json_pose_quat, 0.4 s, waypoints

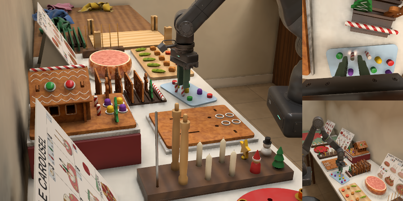R 489 -71 58, 0 1 -100, 52 -86 0, 25. Base. Camera 562 1266 580, 3 -91 -40, -100 -3 0
{"arm": {"position": [0.489, -0.071, 0.058], "rotation": [0.003, -0.964, -0.267, -0.002], "gripper": 0.025}, "base": [0.000, 0.000, 0.000]}

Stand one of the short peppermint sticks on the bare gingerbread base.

{"arm": {"position": [0.489, -0.071, 0.034], "rotation": [-0.001, -0.965, -0.263, 0.002]}, "base": [0.001, 0.001, 0.000]}
